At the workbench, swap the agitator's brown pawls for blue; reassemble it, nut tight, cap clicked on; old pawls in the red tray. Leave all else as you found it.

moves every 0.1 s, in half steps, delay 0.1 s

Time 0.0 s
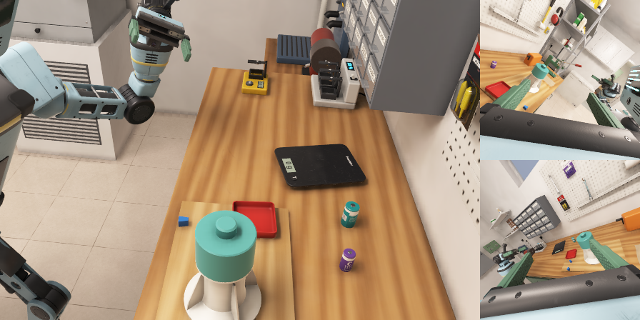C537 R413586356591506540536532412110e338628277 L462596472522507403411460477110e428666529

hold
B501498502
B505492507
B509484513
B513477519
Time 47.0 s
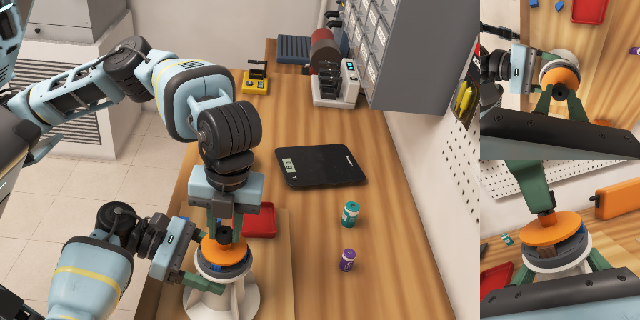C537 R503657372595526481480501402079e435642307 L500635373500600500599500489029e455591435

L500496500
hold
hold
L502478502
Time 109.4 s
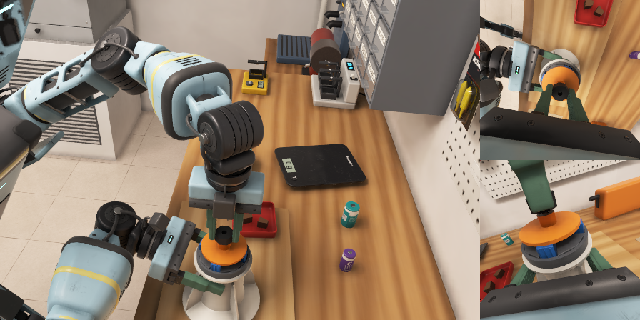C537 R503657372595526481480501402079e435642307 L500635373500600501599501483029e452587432

L500500500498610502500
L500500500498610502500
L500500500498610502500
L500500500499610504500e506510501
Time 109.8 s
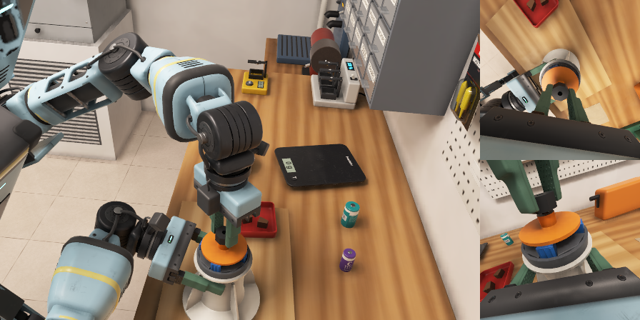C537 R503657372595526481480501402079e435642307 L500635373500600501555501417029e454590434

L500500498499612504500
L500500498500612502500
L500500498498610502500
L500500498498610502500
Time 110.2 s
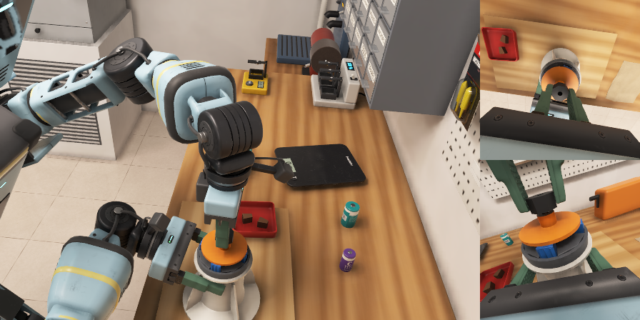C537 R503657372595526481480501402079e435642307 L500635373500600501475501403029e456593435

L500500498500612502500
L500500498498612502500
L500500498498610502500
L500500498498610502500e502506500
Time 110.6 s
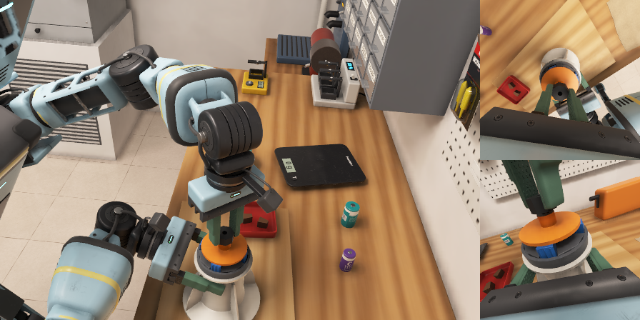C537 R503657372595526481480501402079e435642307 L500635373500600501411500454029e458596435

L500500498499612504500
L500500498499612504500
L498500498499610504500
L498500498499610504500
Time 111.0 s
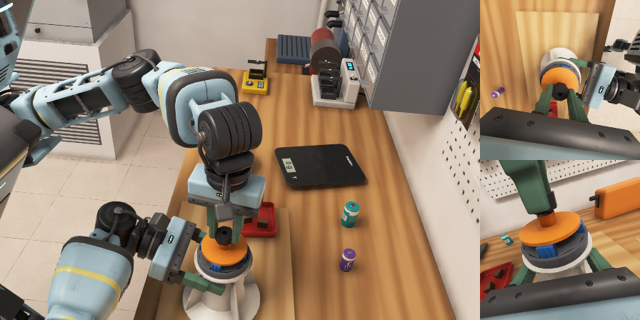C537 R503657372595526481480501402079e435642307 L500635373500600501406500535029e458598435

L498500498499612504500
L498500498501612504500
L498500498501612504500
L498500498501612504500e501504494
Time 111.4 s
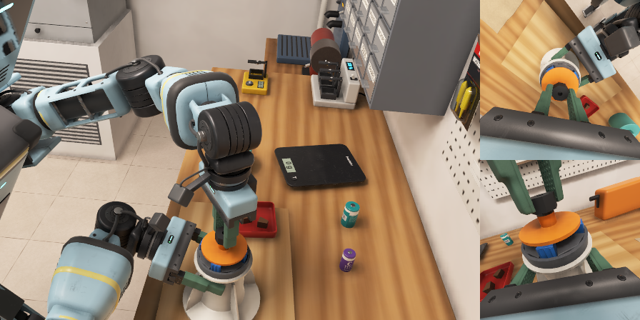C537 R503657372595526481480501402079e435642307 L500635373501600501463500593029e460600436

L498500498501610504500
L498500498501606504500
L498500498500588502500
L498498498500562502511
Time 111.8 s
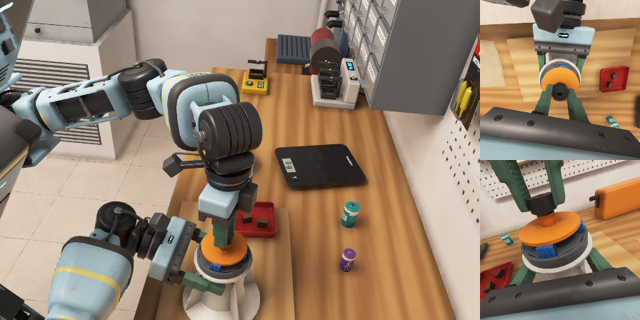C537 R503657372595526481480501402079e435642307 L500635373500600501543500590029e460602435

L498498498500534502500
hold
hold
L500502500500492500500
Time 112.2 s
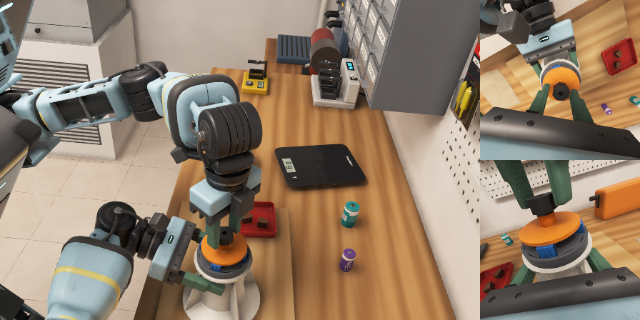C537 R503657372595526481480501402079e435642307 L500635373500600501568500573040e460603435

L500502500500460500500
L500500502500426500500
L500500502502404500500
L500500500502394500500e494486499
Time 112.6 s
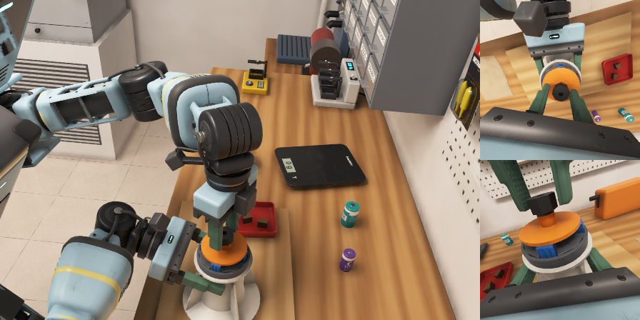C537 R503657372595526481480501402079e435642307 L500635373499600501552500586040e460602435

L500500500502390498500
L500498500500388498500
L500500500500388500500
L500500500500390500500
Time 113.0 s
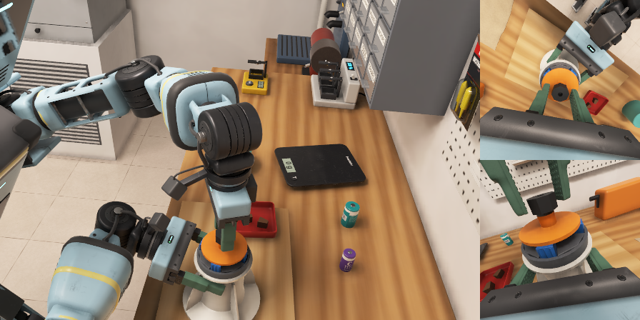C537 R503657372595526481480501402079e435642307 L500635373500600501465499593040e459600435

L500500500502390498500
L500500502502390498500
L500500500500390500500e494486499
L500500500500388500500
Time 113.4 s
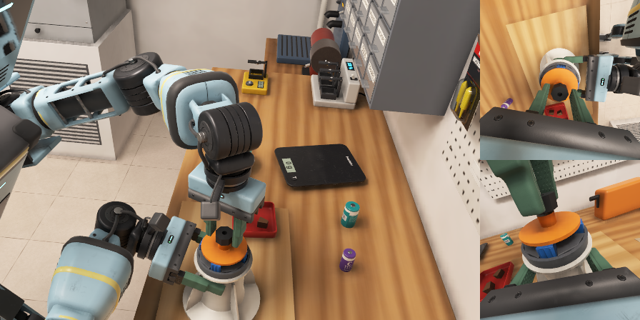C537 R503657372595526481480501402079e435642307 L500635373500600501407499536040e459598435

L500500500502388500500
L500500500502390498500
L502500500502390498500
L500500502500390500500
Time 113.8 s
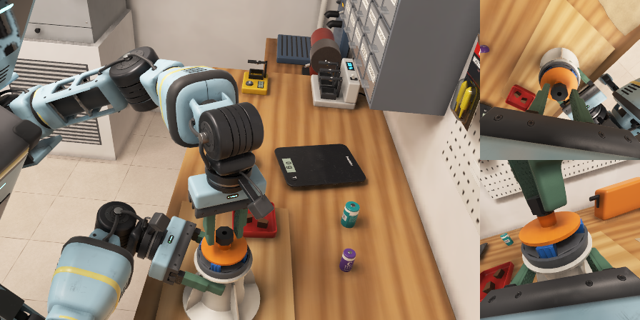C537 R503657372595526481480501402079e435642307 L500635373499600501411500455040e457596435

L500500500500390500500e492484499
L500500500502390498500
L500500500502388498500
L500502502502388500500
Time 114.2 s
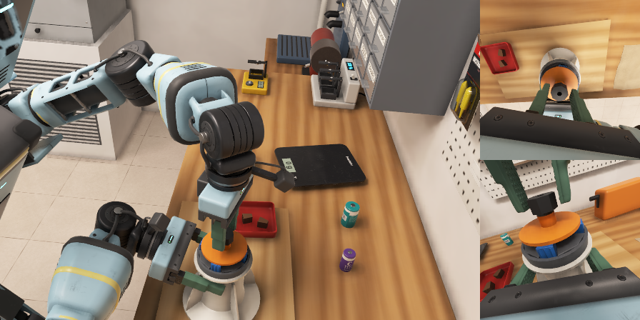C537 R503657372595526481480501402079e435642307 L500635373499600501473500404040e456593434

L500500500502390500500
L500500500502390500500
L500500502502390498500e489482496
L500500502502390498500
